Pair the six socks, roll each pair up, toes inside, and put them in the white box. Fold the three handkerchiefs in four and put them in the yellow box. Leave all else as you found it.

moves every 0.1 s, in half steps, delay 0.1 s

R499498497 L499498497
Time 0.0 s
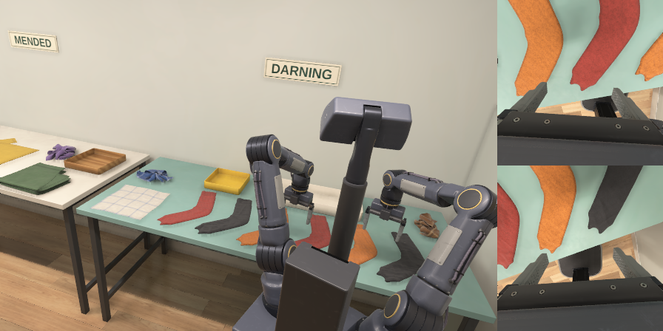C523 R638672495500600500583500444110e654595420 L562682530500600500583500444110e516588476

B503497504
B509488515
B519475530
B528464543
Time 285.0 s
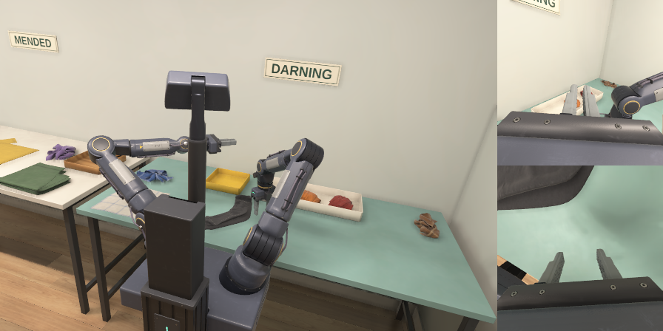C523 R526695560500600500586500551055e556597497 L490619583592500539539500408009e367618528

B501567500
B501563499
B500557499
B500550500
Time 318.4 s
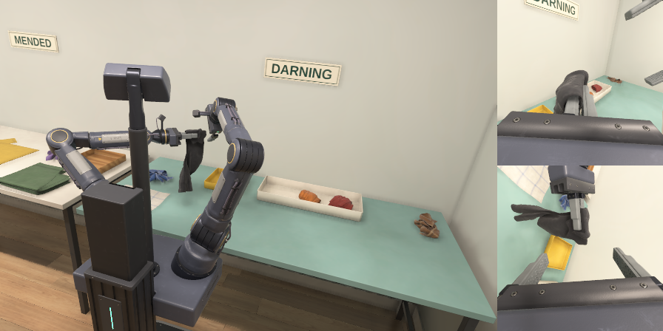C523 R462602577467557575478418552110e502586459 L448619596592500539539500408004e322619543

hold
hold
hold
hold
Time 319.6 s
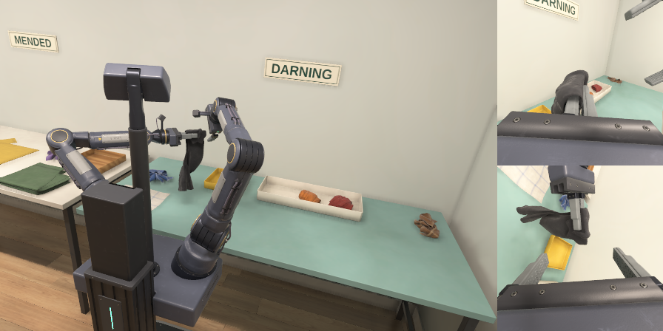C523 R462602577467557575478418552110e502586459 L448619596592500539539500408004e322619543

hold
hold
hold
hold
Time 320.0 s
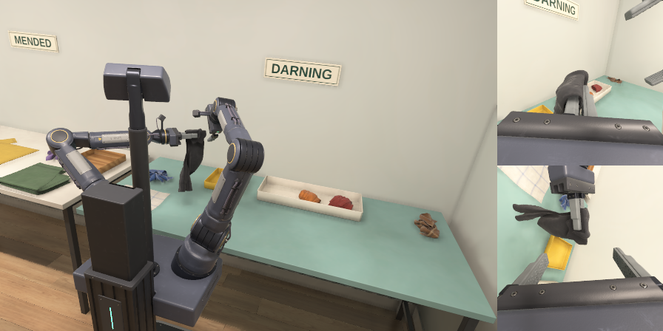C523 R462602577467557575478418552110e502586459 L448619596592500539539500408004e322619543

hold
hold
hold
hold
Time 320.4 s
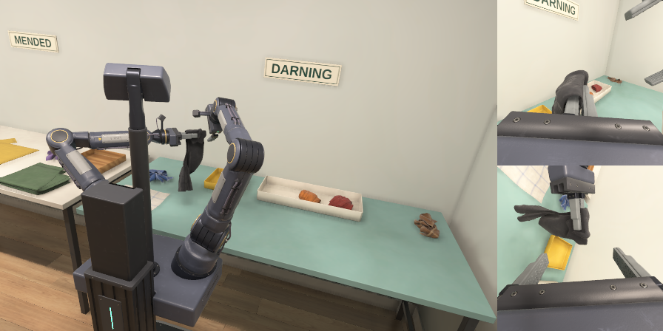C523 R462602577467557575478418552110e502586459 L448619596592500539539500408004e322619543

hold
hold
hold
hold
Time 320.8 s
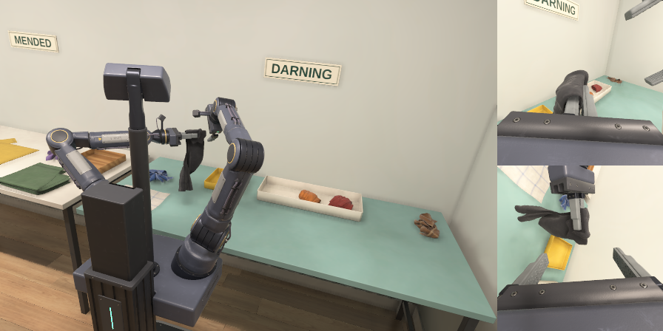C523 R462602577467557575478418552110e502586459 L448619596592500539539500408004e322619543

hold
hold
hold
hold
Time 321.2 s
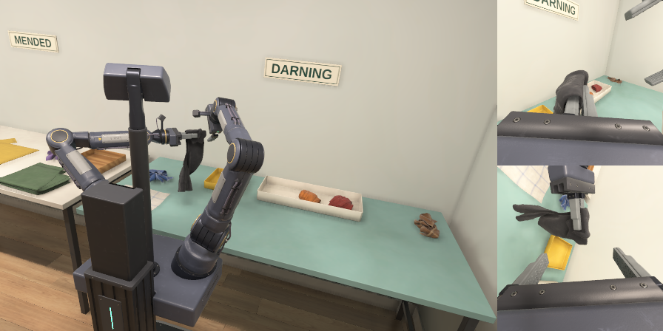C523 R462602577467557575478418552110e502586459 L448619596592500539539500408004e322619543

hold
hold
hold
hold
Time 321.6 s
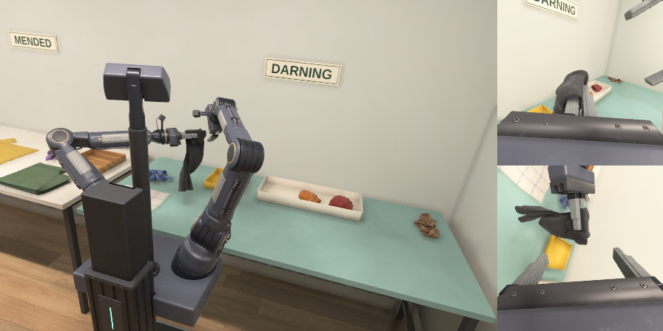C523 R462602577467557575478418552110e502586459 L448619596592500539539500408004e322619543

hold
hold
hold
hold
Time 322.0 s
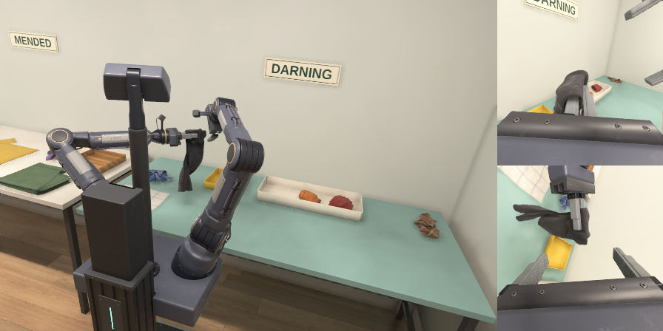C523 R462602577467557575478418552110e502586459 L448619596592500539539500408004e322619543

hold
L498496499508500503500
L497496501522500507500
L496494499540498512500
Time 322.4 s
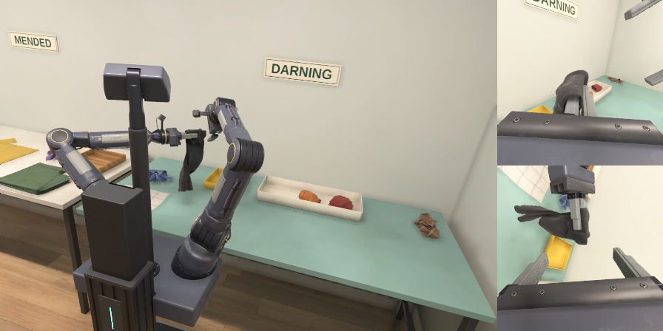C523 R462602577467557575478418552110e502586459 L448619596592500539539502408004e322619543

L496494499556496517500
L496494499571496523500
L497496501585494527500
L497494501596494532500
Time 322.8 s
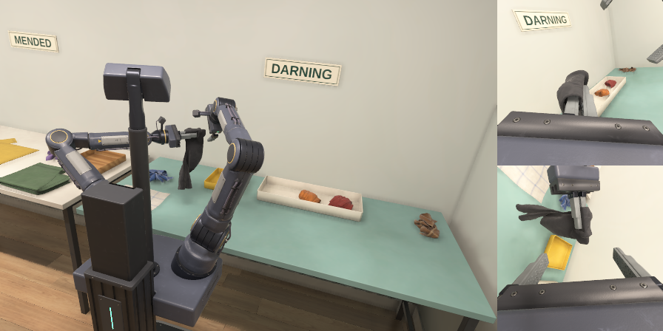C523 R462602577467557575478418552110e502586459 L447618597592496540538541417004e321619543

L498494499605494537500
L498494499611492542500
L499496497619492544500
L499498494620494547500e501496496
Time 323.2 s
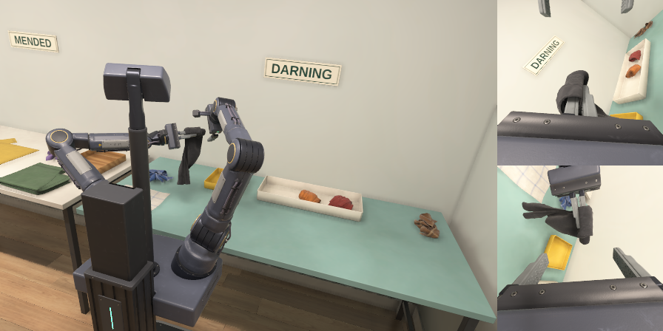C523 R462603577467557575478418552110e502586459 L447617597592491539522593470004e322618542

L498498496611494546500e495508504
L497498501601492542500e492518509
L498498499586492537500e488530518
L498498499567494529500
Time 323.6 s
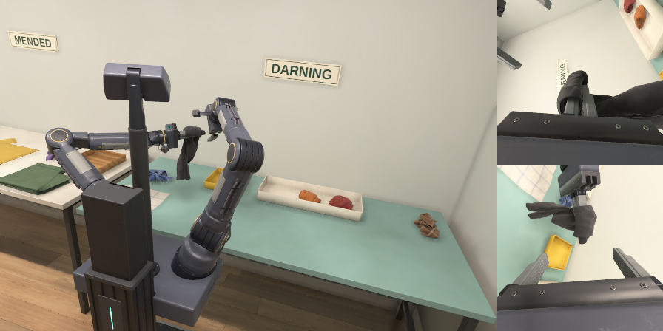C523 R462602577467557575478418552110e502586459 L446617597593491536490588547004e321619542

L496496499547494523500e492522512
L496496502536494519500
L496496502531494515500e499500497
L497496501524496511500
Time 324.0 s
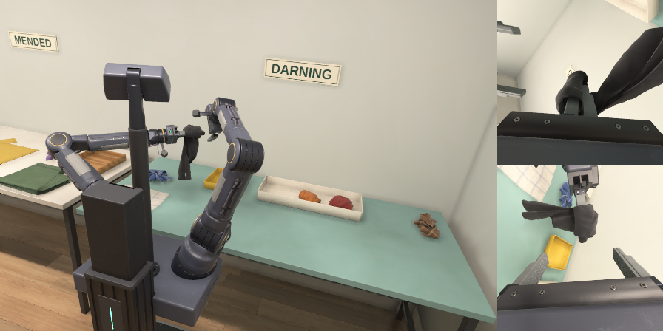C523 R462603577467557575478418552110e502586459 L445616598592494538473560575004e320623544

L496496499513496506500
hold
L501498496502500501500
hold
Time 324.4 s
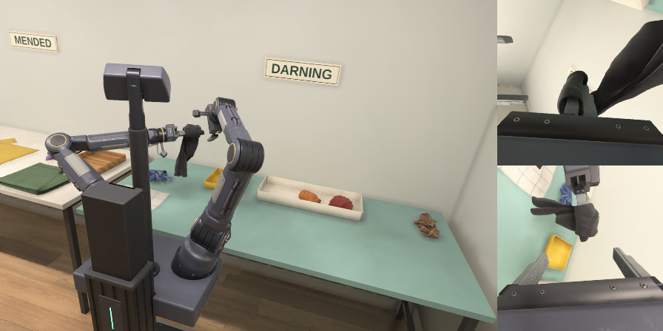C523 R462602577467557575478418552110e502587459 L445616598592495540468550580004e319624545

hold
hold
hold
hold
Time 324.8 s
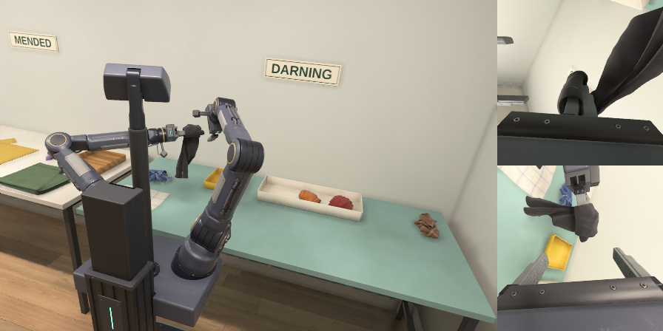C523 R462602577467557575478418552110e502587459 L445616598592495539468550581004e319624544

hold
hold
hold
hold
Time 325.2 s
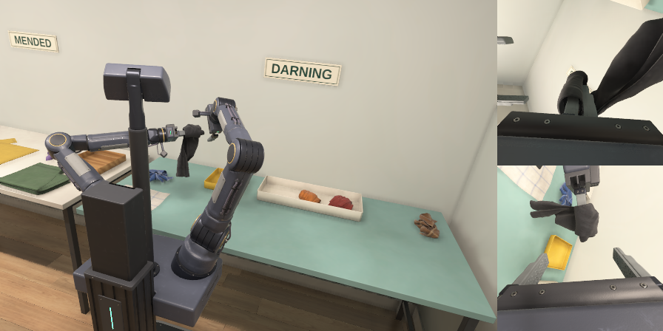C523 R462602577467557575478418552110e502587459 L445616598592495539468550581004e319624544

hold
hold
hold
hold
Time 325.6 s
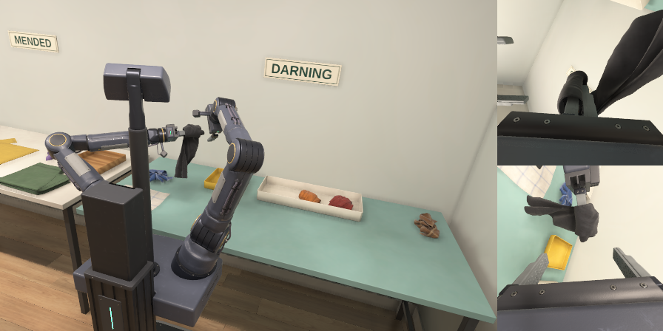C523 R462602577467557575478418552110e502587459 L445616598592495539468550581004e319624544

L499498497500500500510
L499498497500500500508
hold
hold
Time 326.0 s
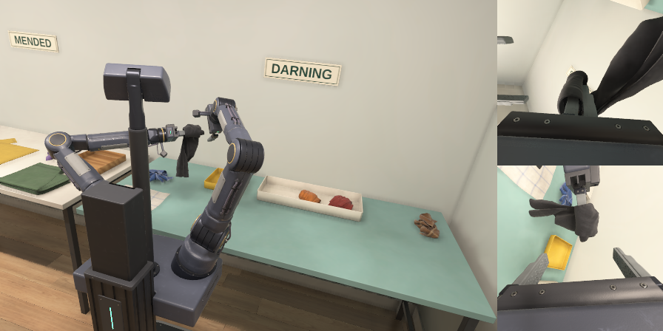C523 R462602577467557575478418552110e502586459 L445616598592495539468550580004e319623544

L501500498
hold
hold
hold
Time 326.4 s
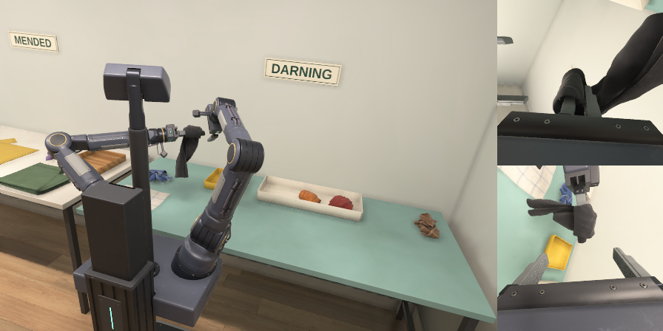C523 R462602577467557575478418552110e502587459 L445616598592495539468550581012e319623544

hold
hold
hold
hold
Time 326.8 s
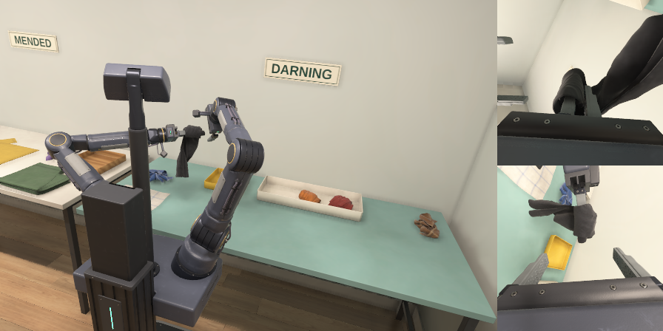C523 R462602577467557575478418552110e502587459 L445616598592495539468550581012e319623544

L501498496502500501500
L501498496509500504500
L502500497522498510500
L505502496537498517500
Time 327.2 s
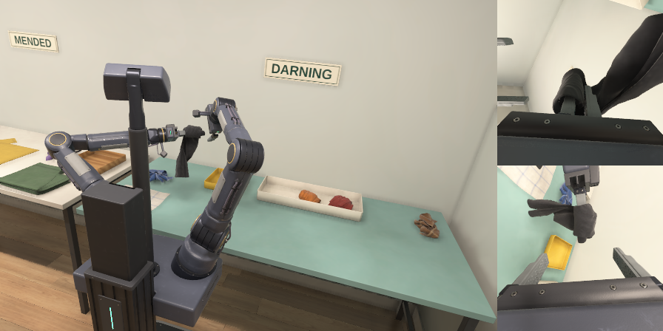C523 R462602577467557575478418552110e502586459 L445616598592495539468548582012e320622543

L506502494553498525500
L507504493567498532500
L507506493579498537500
L507508493587498543500
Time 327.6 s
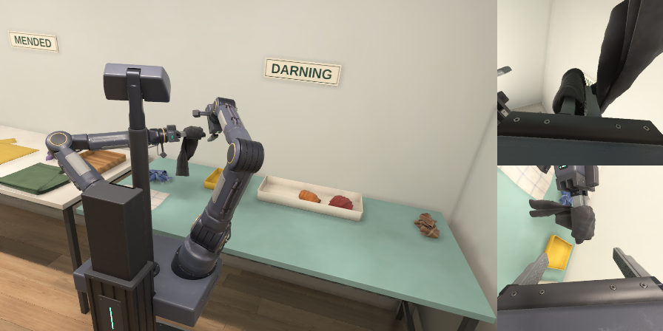C523 R462602577467557575478418552110e502586459 L446617597592497539461510592012e320622544

L508508491596498546500
L508508491602498548500
L510508492606500550500
L510506492606502550500
